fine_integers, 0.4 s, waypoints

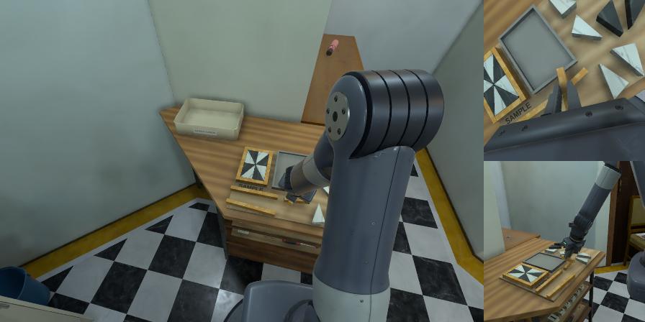R 475 44 82, 44 -14 -89, -41 -91 -6, 13. Base. Camera 18 167 750, 65 11 -76, 16 -99 0
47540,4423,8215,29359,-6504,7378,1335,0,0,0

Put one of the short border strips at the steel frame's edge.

48665,4682,8297,30741,-2779,7700,666,9,11,-2
